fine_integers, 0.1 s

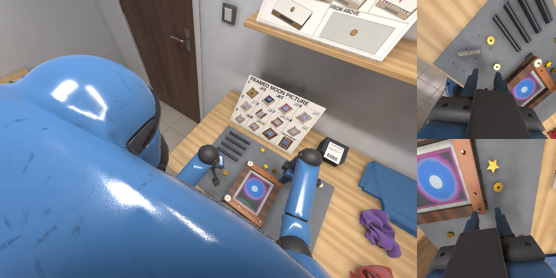R 510 -60 90, -1 0 -100, 99 10 -1, 38. L 314 217 124, 25 2 -97, 65 -75 15, 38. Base. Camera 80 46 862, 38 35 -86, 68 -74 0
50996,-6006,8989,-20961,-23277,36,3831,31448,21705,12408,28523,10916,3690,3771,0,0,0

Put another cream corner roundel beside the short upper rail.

52350,-11288,8462,-20997,-23302,88,3831,31450,21691,12410,28542,10887,3662,3771,6,9,2
